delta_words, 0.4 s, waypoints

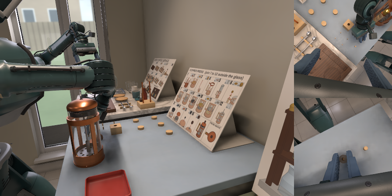R -293 336 805, -51 86 -2, -4 0 100, 17. L -295 57 979, 30 91 -28, -68 0 -73, 98. Base. Camera 367, -1 24 97, 100 6 0

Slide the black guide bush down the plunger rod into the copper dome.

R up 33 tipaway 0 close 3 L right 0 tipaway 0 B500500500
